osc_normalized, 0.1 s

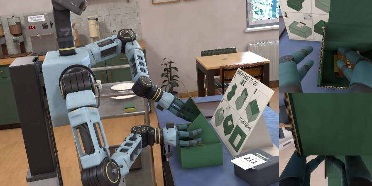R 482 -150 980, 98 -20 -6, 21 98 3, 0, tips 18 -7 130, 19 7 130, -19 7 131, -19 -6 130. L 503 56 1001, 79 -10 -61, -10 -99 3, 54, tips 19 35 131, 19 -35 131, -19 -36 131, -19 35 131. Base. Camera 79 -1315 1511, 16 95 -27, 98 -19 -10

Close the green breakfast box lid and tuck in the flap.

[0.000, 0.000, 0.000, 0.000, 0.000, 0.000, 1.00, 0.000, 0.000, 0.000, 0.000, 0.000, 0.000, 0.000, 0.000, 0.000, 0.000, 0.000, 0.000, -0.005, 0.004, 0.006, 0.000, 0.000, 0.000, 0.02, 0.000, 0.000, 0.000, 0.000, 0.000, 0.000, 0.000, 0.000, 0.000, 0.000, 0.000, 0.000, 0.000, 0.000, 0.000]
